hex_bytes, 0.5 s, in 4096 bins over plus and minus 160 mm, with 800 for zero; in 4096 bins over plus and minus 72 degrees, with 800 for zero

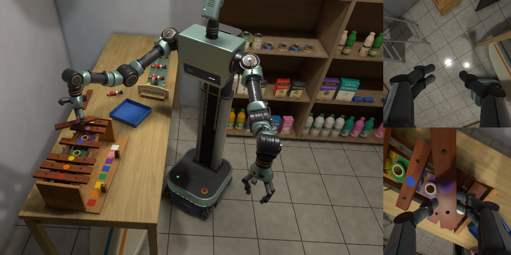R -501 1012 1135, 1 99 -11, -44 10 89, 30, tips 0 -24 145, 12 23 146, -12 23 146. L 299 954 674, -2 98 -21, -80 11 59, 45, tips 0 32 145, 12 -31 146, -12 -31 146. Base. Camera 1260, 4 67 74, 100 -5 0

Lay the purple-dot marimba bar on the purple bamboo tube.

7004D989D75B801B33E0E8008008008008008008008008007FE7F8804800800800A3A800800800800800800800800800800800800
